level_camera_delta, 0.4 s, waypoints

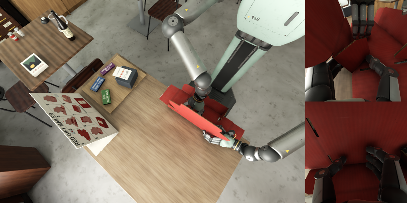R 194 869 258, -9 96 -26, 81 -9 -58, 50, tips 0 -35 145, 23 33 147, 0 33 146, -23 33 146. L 286 869 151, -74 33 59, 67 30 68, 48, tips 0 34 144, 23 -43 147, 0 -32 146, -23 -29 146. Base. Camera 894, -6 93 36, 100 6 0

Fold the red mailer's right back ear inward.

R499484501500499498510t500493501i500506500m500503500r500503500 L498512496497499500499t500500501i500502500m500501500r500501500 B500500500
